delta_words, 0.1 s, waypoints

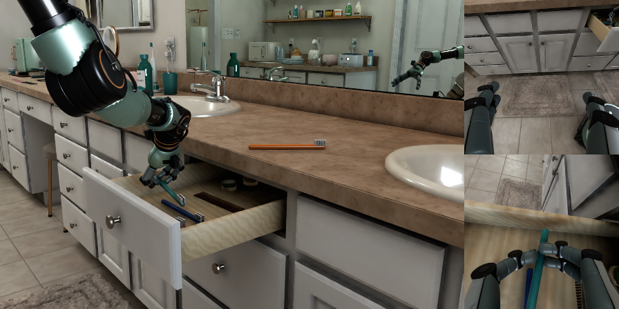R -188 359 1105, -21 82 53, 71 -24 66, 3, tips 0 -13 130, 12 4 129, -12 10 131. L -847 247 1130, 61 63 49, 57 8 -82, 126, tips 0 75 145, 12 -74 147, -12 -74 147. Camera 407, 0 25 97, 100 0 0

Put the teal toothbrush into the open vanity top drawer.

R right 6 down 23 away 8 tipnear 1 ccw 4 tipleft 2 close 3t500505497i500499500m500495497 L right 0 tipaway 0
